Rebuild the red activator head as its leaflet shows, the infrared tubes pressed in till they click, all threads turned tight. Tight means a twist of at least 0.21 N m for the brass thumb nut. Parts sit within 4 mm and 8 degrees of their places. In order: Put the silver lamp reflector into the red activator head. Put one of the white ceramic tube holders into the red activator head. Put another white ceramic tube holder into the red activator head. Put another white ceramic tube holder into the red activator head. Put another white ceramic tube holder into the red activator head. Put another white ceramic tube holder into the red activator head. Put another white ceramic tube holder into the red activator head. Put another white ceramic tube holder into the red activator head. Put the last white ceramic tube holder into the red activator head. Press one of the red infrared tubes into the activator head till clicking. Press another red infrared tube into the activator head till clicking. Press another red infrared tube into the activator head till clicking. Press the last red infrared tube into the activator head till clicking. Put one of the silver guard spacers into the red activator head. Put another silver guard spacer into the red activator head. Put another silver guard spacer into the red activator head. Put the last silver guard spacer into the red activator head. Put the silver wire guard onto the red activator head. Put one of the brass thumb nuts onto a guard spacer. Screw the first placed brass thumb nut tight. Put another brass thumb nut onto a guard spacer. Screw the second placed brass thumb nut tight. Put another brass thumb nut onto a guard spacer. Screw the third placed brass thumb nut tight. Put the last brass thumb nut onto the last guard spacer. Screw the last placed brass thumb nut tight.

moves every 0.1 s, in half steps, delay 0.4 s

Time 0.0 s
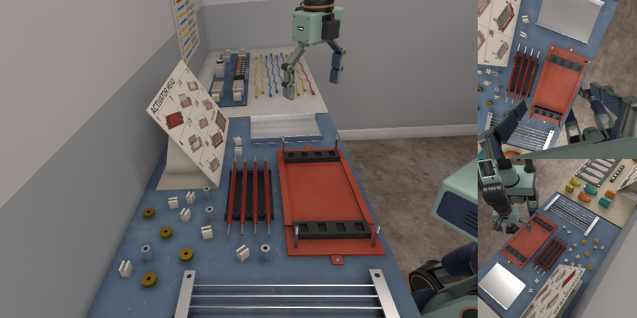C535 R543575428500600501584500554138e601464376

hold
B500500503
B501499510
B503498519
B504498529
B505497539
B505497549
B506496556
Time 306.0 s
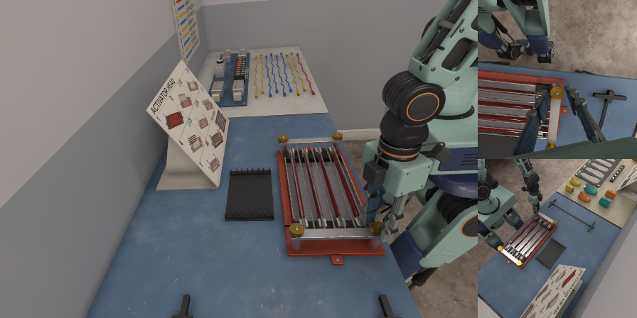C535 R566622359501600501533500406040e605473365

R500500500498396499500
R500500500498392499500
R500500500498390499500
R500500500498392499500
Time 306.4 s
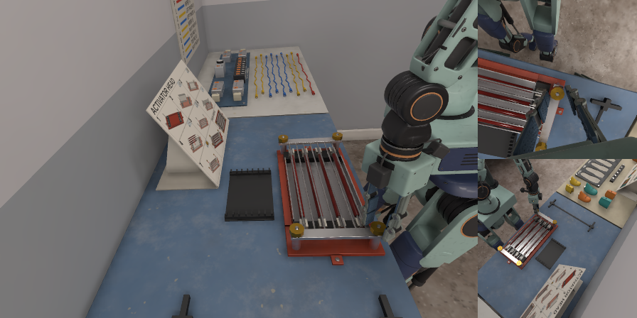C535 R566622359500600500564500423040e602472368

R500500500498390499500
R500500500498390499500
R500498500498392499500
R500498500500392500500
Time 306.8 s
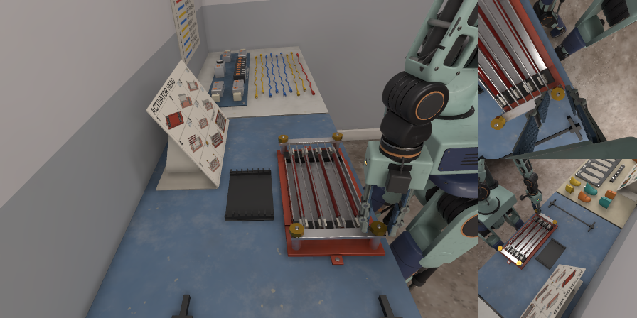C535 R566622359500600500599500484040e597471372

R500500500498392499500
R500500500498390499500
R499500502498392499500
R502500501498392499500
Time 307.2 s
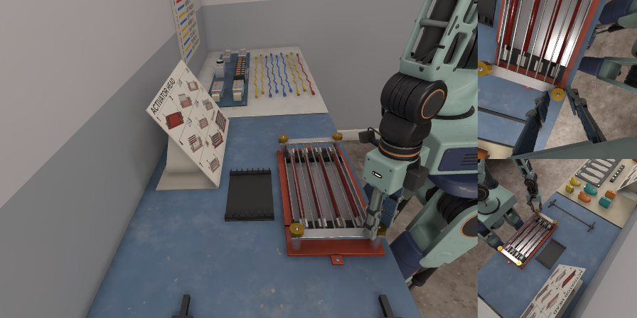C535 R566622359501600499578500562040e591469377

R500500500498392499500
R500500500498390499500
R500500500498390499500
R500500500498392499500
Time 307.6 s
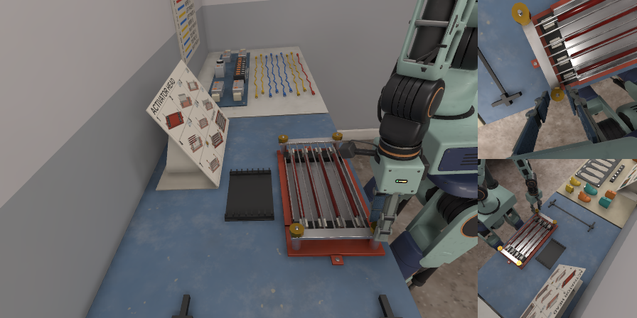C535 R566622359501600499497501600040e585469382

R500500500498392499500
R500500500498392499500
R500500500498392499500
R500500500498390499500
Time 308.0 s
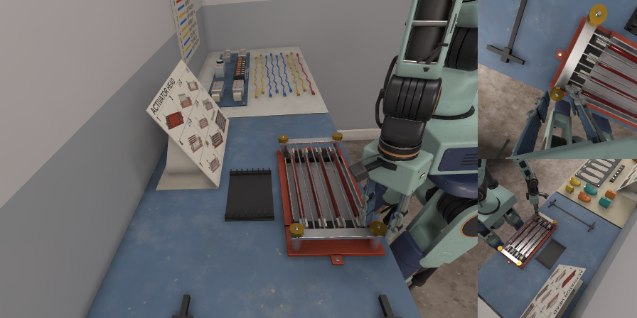C535 R566622359502600500423502564040e580469386

R500500500497392501500
R500500500497394501500
R502500501498392499500
R500502500500392500500
